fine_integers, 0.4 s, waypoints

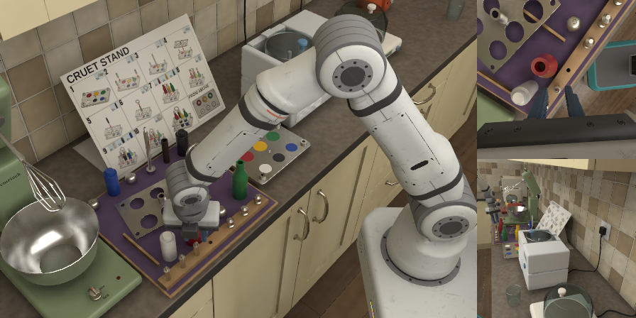R 541 -38 91, -1 -21 -98, -100 3 0, 28. Base. Camera 449 650 1011, 0 -71 -70, -100 -1 1
54064,-3835,9086,20726,-21433,2116,2783,0,0,0

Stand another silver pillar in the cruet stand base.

54023,-3780,4312,20787,-21425,2195,2783,6,0,1
